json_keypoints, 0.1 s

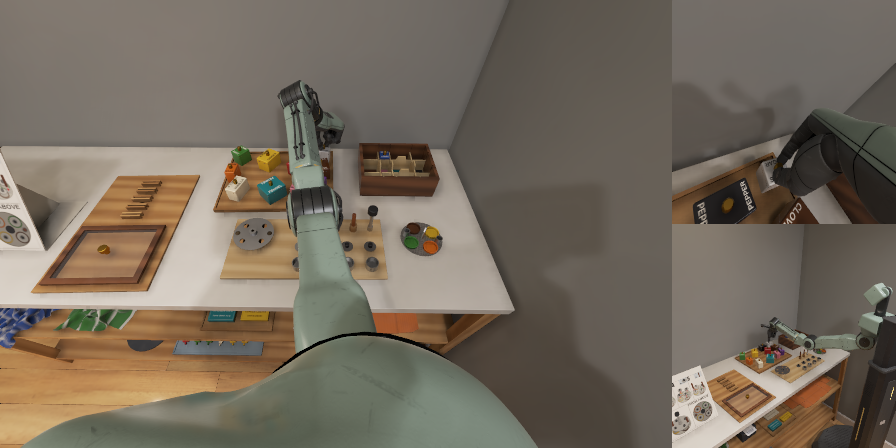R 837 345 75, 9 15 -98, 85 -53 0, 0, tips 19 42 148, 22 68 150, 8 53 77, -13 45 75. Base. Head 20 52. Camera 101 27 624, 58 22 -78, 35 -94 0
{"arm": {"points": [825.6, 327.3, 193.0, 828.4, 350.7, 74.9, 845.4, 340.2, 74.9], "thumb": [18.9, 42.1, 148.2], "index": [21.6, 67.7, 150.4], "middle": [8.3, 52.9, 77.5], "ring": [-13.4, 44.9, 74.6]}, "base": [0.0, 0.0, 0.000], "head": [0.357, 0.899]}

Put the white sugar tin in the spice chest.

{"arm": {"points": [825.7, 327.4, 199.4, 828.3, 350.9, 81.3, 845.5, 340.2, 81.3], "thumb": [21.0, 59.3, 142.3], "index": [24.4, 49.2, 143.1], "middle": [8.3, 52.8, 77.9], "ring": [-13.4, 45.1, 74.9]}, "head": [0.355, 0.899]}
